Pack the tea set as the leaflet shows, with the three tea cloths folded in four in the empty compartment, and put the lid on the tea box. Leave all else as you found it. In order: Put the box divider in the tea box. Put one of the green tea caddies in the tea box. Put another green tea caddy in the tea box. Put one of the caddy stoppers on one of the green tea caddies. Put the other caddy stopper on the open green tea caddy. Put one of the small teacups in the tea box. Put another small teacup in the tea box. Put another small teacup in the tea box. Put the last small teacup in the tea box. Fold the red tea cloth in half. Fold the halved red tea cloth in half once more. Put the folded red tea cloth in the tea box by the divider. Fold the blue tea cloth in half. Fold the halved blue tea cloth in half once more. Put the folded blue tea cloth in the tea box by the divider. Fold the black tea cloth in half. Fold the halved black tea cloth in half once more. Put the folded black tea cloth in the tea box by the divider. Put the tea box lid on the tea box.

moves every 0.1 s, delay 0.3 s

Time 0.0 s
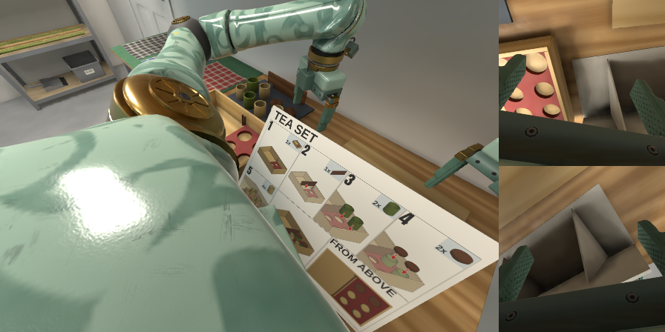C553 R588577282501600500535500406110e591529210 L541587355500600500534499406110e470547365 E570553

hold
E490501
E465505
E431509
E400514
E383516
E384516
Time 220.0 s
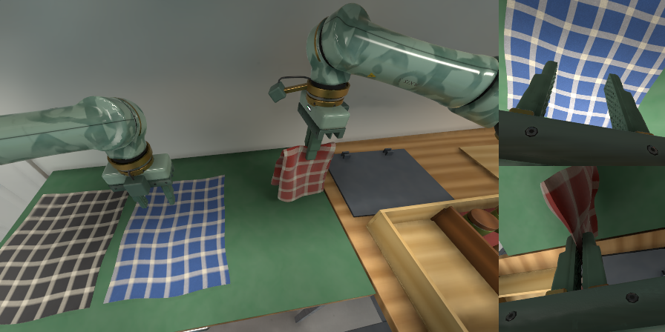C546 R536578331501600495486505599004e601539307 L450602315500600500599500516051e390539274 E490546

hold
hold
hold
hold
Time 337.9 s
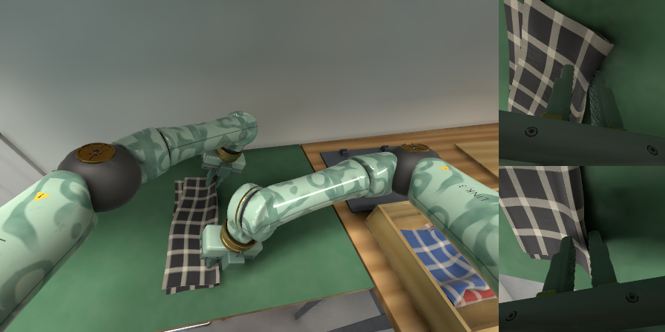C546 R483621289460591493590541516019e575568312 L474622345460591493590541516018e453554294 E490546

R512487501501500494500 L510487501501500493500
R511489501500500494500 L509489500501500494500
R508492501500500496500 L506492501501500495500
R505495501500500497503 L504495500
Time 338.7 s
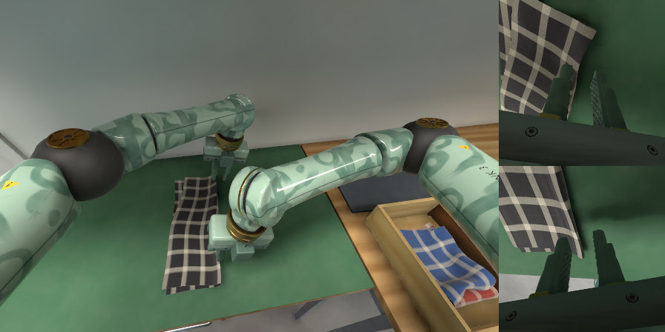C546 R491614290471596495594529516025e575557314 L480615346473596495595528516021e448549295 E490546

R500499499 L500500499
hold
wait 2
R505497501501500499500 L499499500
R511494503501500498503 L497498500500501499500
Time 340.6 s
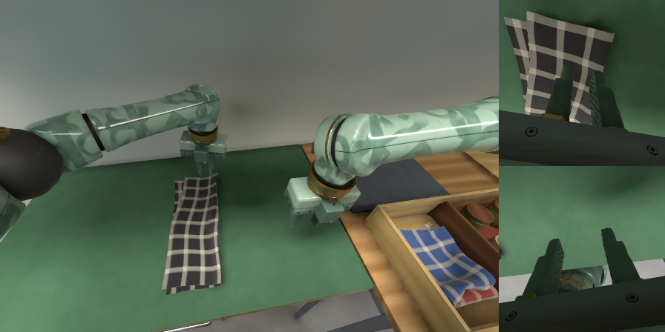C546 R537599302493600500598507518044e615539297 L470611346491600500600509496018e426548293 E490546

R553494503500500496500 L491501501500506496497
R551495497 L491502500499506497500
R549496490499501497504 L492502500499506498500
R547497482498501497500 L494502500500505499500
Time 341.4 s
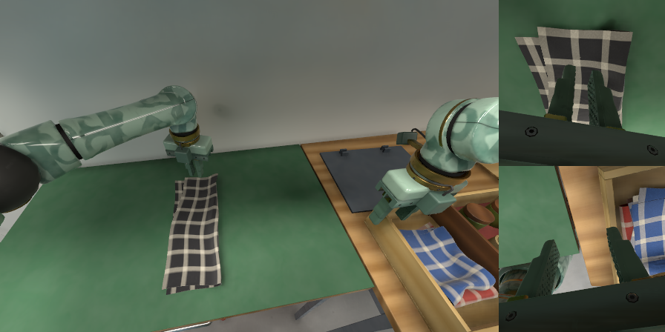C546 R578595300500600498599501517051e639543257 L463612347500600500598500479015e418552290 E490546

R544499471496501499500e499508443 L495503500500505500500
R541499473e494508450 L495503500500505500500
R535500477497500499500e494506459 L496502500500504500500
R525500483e494503475 L497502500
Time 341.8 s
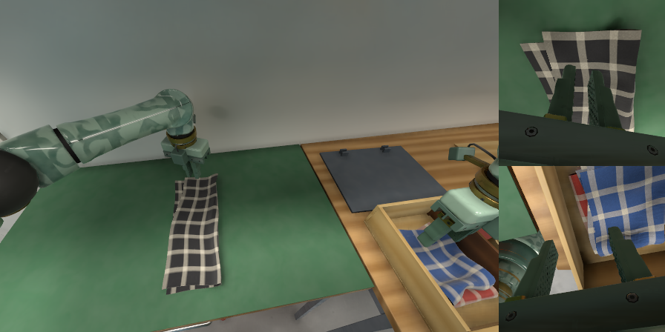C546 R597595288500600493599501516054e640546232 L461614347500600500596500471015e417553290 E490546

R516500489498500499500 L498501500500501500500
R508500494 L499501499500501500500
hold
hold
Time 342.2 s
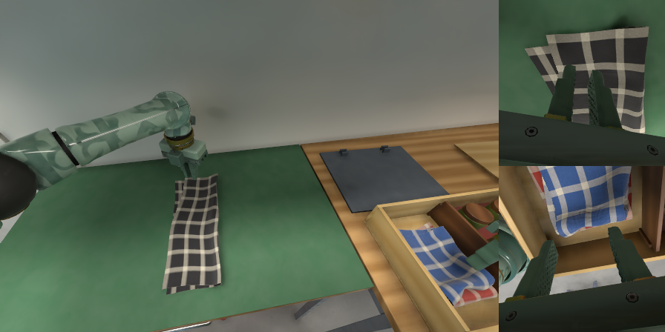C546 R609595280501600491599501516054e638548219 L460615347500600500594500467015e416554290 E490546

hold
R500502499 L500501500
R501506499 L500503500
R501512498500501499500 L500507500
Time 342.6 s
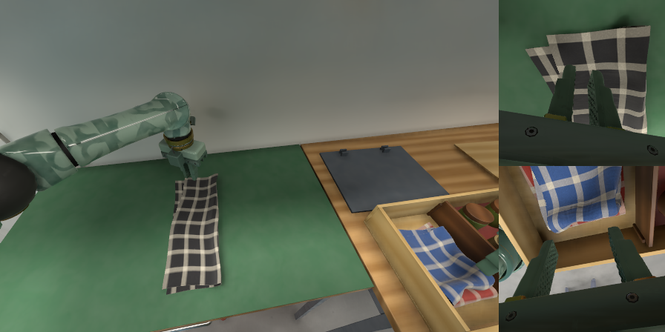C546 R610595279501599490599501516054e638548218 L459615347500600500594500466015e416554289 E490546

R501518498 L501510500
R501522497e497514497 L501511500
R501524497 L501512500501501499500
R501523496 L501511500
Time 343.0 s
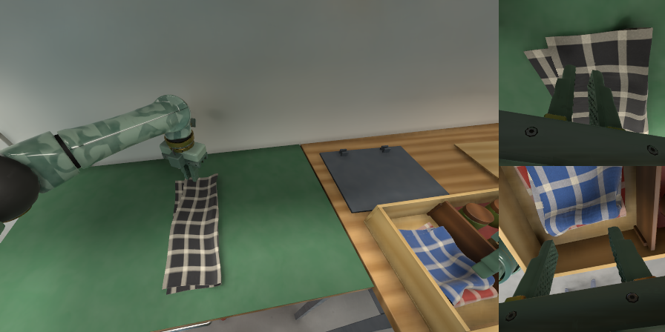C546 R611600279502599490599500515054e638550218 L460618347500600500594500466015e417556289 E490546

R501520496 L500509500
R501516496 L500506500
R501514496e498507496 L500505499
R500512496e498508496 L500504499
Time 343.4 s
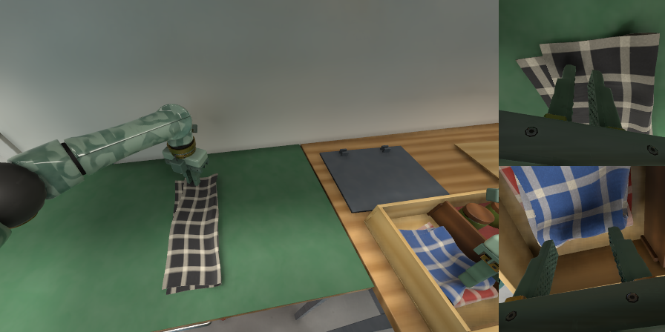C546 R611610277502599490599500515054e636554215 L460623347501600500594500465015e417559289 E490546

R500512496e497508496 L500504499e500502500
R501511497e497507496 L500503500e502499500
R501509497e498504496 L500502500
R501506497e498503498 L500502499
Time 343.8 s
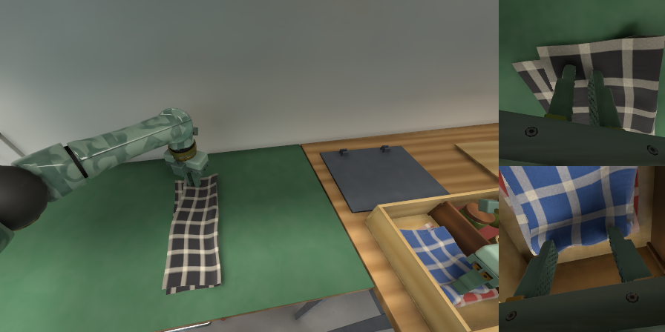C546 R611615276502599490599500515054e635557213 L460624347500600501594500466015e417560289 E490546

R500504498e498503500 L500502499500500500497
Re499502500 L500501499500500500509
R500501500500500499500
hold
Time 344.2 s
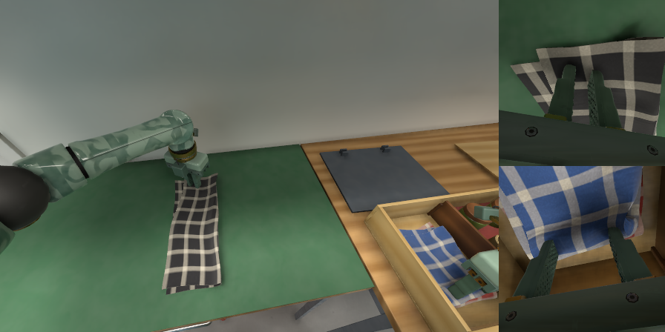C546 R611619275502599490599500515054e635559212 L460625347500600501594500465012e418560289 E490546

L500501500
R500499499
hold
hold
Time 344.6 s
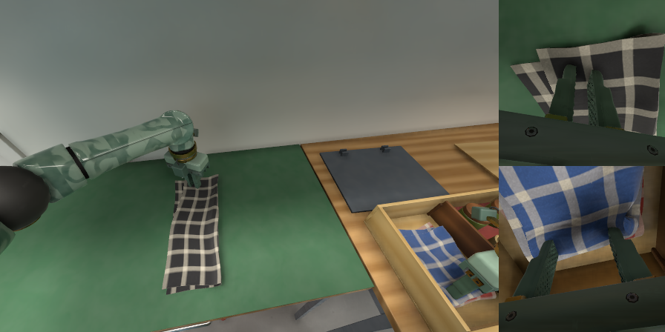C546 R611619275503599490599499515054e635559213 L460625347500600501594500465014e418560289 E490546

hold
R500498500 L499501499
R500496500
R500493500 L497501498
R499490501 L495501497
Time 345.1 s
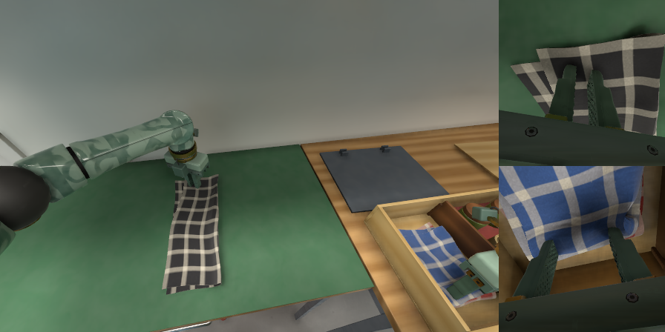C546 R611619275503599490599499515054e635559213 L460625347500600501594500465014e418560289 E490546

R499487501 L493501497
R499485501e502497501 L492501497
R500484501 L492501497
R500484501 L493501497
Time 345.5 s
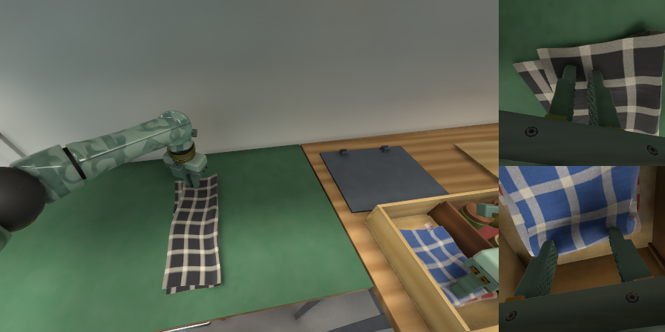C546 R611615275502599490599499515054e635556213 L458625347501600501594500465014e416560288 E490546

R499484501 L492501497
R499485501 L492501497
R500486501 L493501497
R500488500 L494501497
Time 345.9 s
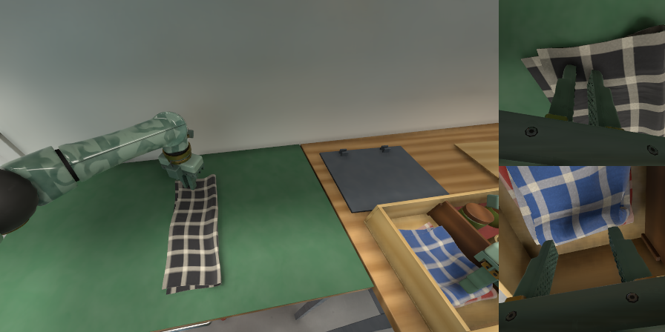C546 R611608276503599490599499515054e636554214 L456625346501600501594500465014e413560287 E490546

R499492500 L495501498
R499495500 L496501499
L497501499
hold
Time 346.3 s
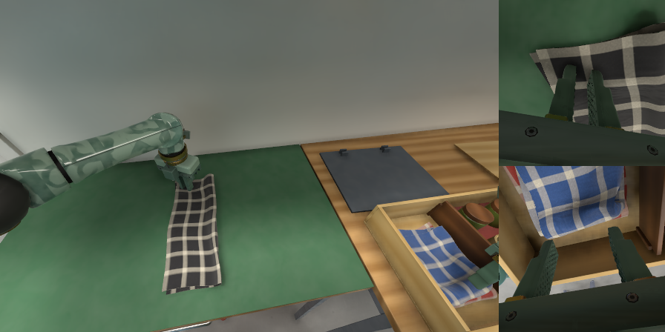C546 R611603276503599490599499515054e636551214 L454625345501600501594500465014e411560286 E490546

R500499500500500501500
hold
hold
R499498501 L499499499
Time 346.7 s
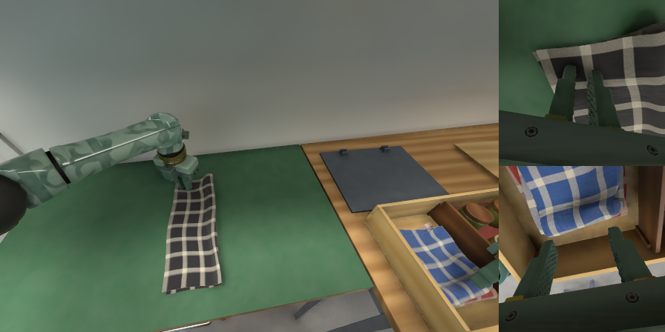C546 R611603276502599490599499515054e637550215 L454625345501600501594500465014e411560286 E490546

R498495502500499500500e501501504 L499496499
R497491504500497500500e502498508 L499490499
R496487506500496500500e504495509 L501485499
R494486509500494500500e505494514 L502484496500502500500
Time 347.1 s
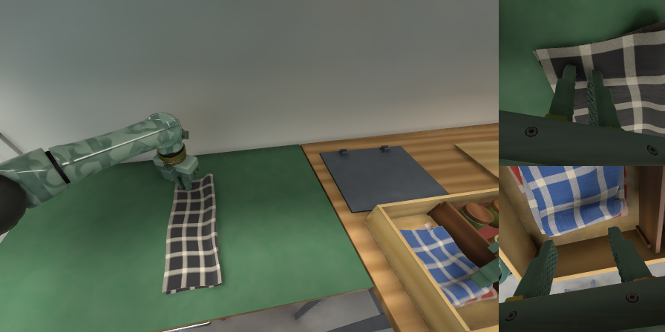C546 R611602277502599490599500516054e637551215 L453625345500600501594500465014e411559286 E490546

R490487512501492500500 L502484493500504500505
R486491515501489501500 L504487488499506500500
R482495516501487501500 L505489483500508500504
R479498518502486501500 L506492479500509500500
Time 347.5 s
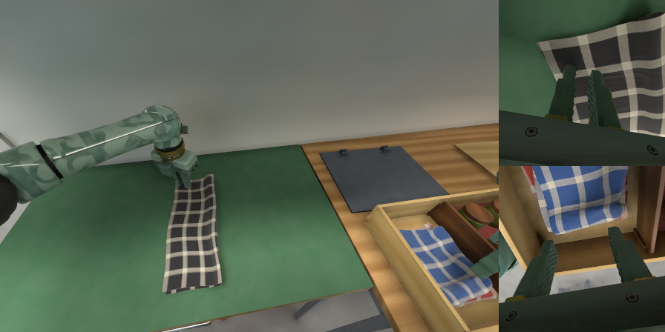C546 R608596280503600491597499524054e639548221 L454619343500600501593500463019e409556286 E490546

R477499519502485501500 L506494478500510500504
R476500519502485502500 L507495477499511500500
R477500519502485502500 L507494477499512500504
R477500519502484502500 L507494477500511500500
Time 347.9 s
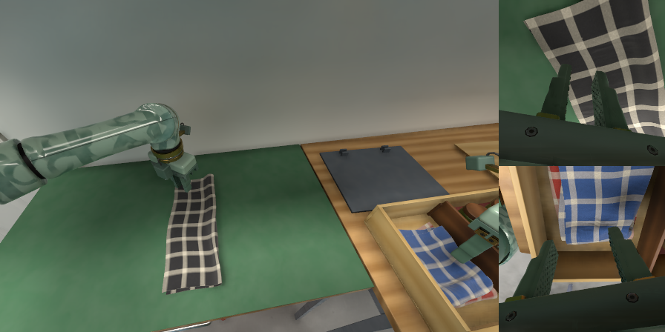C546 R600595288504600493590500543054e641546233 L456615335500600501587500451027e405554284 E490546

R477500519502484502500 L506494477500511500504
R477500520503485502500 L506494477499511500500
R477499519503485502503 L507494477499511500504
R475500518502484501500 L507495477500511500500
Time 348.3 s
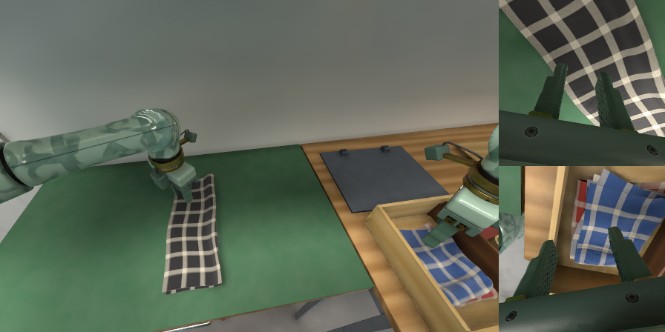C546 R590595296502600496578501563054e640545247 L459613325500600501578500437035e401553282 E490546

R473500517502484501500 L507496477500511500500
R469500515501485502500 L506497478500511500500
R466500513501485501500e486492538 L506498478500511500504
R462501511501484501500e481489541 L506500479500510500500
